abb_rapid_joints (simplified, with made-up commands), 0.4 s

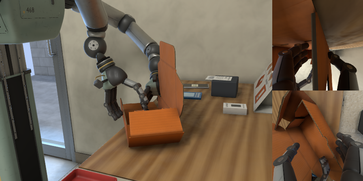R joints 97 0 -124 116 -71 -35 29, 464 -18 845, 51 -3 -86, -86 3 -51, 103, tips 0 -62 145, 23 60 146, 0 60 147, -23 62 146. L joints 47 55 -81 96 -23 16 -55, 517 108 800, 22 -81 -54, 97 18 14, 55, tips 0 37 145, 23 -32 146, 0 -36 146, -23 -36 146. Torso joints 738. Base. Camera 793 -760 1135, -36 89 -28, 93 37 -5
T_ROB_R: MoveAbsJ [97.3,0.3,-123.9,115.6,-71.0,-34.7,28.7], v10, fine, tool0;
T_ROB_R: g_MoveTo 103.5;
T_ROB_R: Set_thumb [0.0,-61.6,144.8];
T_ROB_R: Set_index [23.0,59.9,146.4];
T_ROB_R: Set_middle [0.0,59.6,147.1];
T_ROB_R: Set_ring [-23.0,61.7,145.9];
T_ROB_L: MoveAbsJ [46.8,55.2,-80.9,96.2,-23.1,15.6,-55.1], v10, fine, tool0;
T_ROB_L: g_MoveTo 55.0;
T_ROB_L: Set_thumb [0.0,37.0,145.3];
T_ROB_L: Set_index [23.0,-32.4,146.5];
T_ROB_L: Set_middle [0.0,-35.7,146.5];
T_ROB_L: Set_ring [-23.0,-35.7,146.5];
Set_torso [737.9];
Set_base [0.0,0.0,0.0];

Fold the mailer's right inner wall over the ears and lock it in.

T_ROB_R: MoveAbsJ [97.8,12.6,-129.0,122.1,-62.9,-49.6,14.3], v200, fine, tool0;
T_ROB_R: g_MoveTo 103.9;
T_ROB_R: Set_thumb [0.0,-62.0,144.7];
T_ROB_R: Set_index [23.0,60.4,146.3];
T_ROB_R: Set_middle [0.0,59.9,147.0];
T_ROB_R: Set_ring [-23.0,54.9,147.2];
T_ROB_L: MoveAbsJ [46.3,54.8,-81.9,95.5,-23.3,15.1,-56.9], v40, fine, tool0;
T_ROB_L: g_MoveTo 40.1;
T_ROB_L: Set_thumb [0.0,26.1,143.6];
T_ROB_L: Set_index [23.0,-43.5,148.5];
T_ROB_L: Set_middle [0.0,-35.5,146.9];
T_ROB_L: Set_ring [-23.0,-35.5,146.9];
Set_torso [736.9];
